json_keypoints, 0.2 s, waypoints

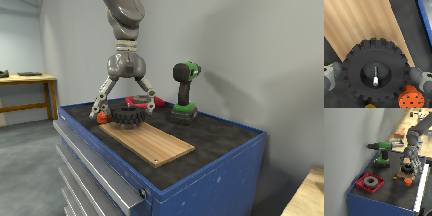R 456 -267 69, 0 0 -100, -19 98 0, 103, tips 0 -67 176, 30 99 175, 0 59 177, -30 94 176. Base. Camera -114 -358 240, 96 -3 -27, -2 -100 4
{"arm": {"points": [455.7, -266.5, 188.7, 467.3, -326.8, 68.7, 444.2, -206.2, 68.6], "thumb": [0.0, -67.2, 175.7], "index": [30.3, 99.1, 175.1], "middle": [0.0, 58.9, 177.5], "ring": [-30.3, 94.4, 176.2]}, "base": [0.0, 0.0, 0.000]}

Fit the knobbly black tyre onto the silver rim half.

{"arm": {"points": [456.2, -265.5, 203.5, 469.0, -332.0, 83.6, 443.5, -199.4, 83.5], "thumb": [0.0, -75.2, 176.7], "index": [30.3, 106.1, 171.1], "middle": [0.0, 67.9, 177.5], "ring": [-30.3, 103.4, 172.2]}}
